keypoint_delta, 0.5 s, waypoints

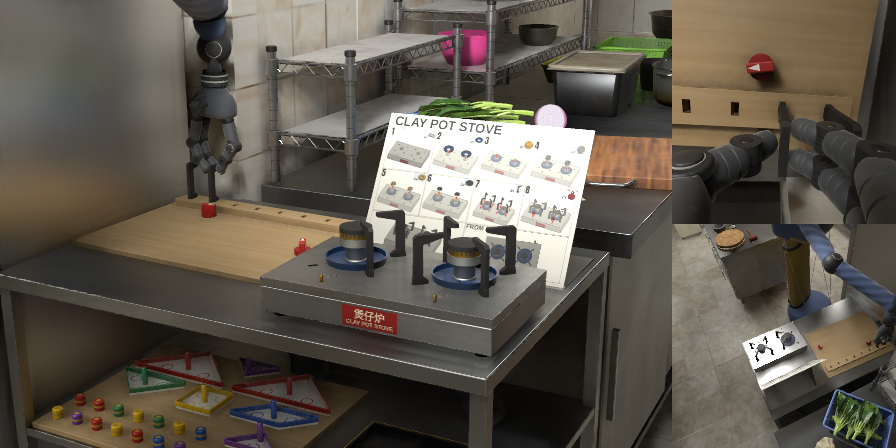R -285 555 2298, -5 100 2, -85 -5 52, 9, tips 0 -17 177, 15 15 178, -15 15 178. Base. Camera 1450, -1 29 96, 100 2 0

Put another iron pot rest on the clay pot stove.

R500499499492500505508501496t500512496i500491497m500491497 B500500500
